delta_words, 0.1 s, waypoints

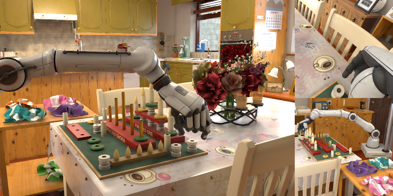R 152 288 921, 14 96 24, 85 1 -53, 38, tips 21 25 177, 21 107 178, 9 62 105, -14 57 94, -30 55 85. Camera 1136, 0 18 98, 100 1 0

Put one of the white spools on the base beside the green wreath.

R left 1 down 21 away 2 close 9t500507500i500494500m500500500r500500500l500501499
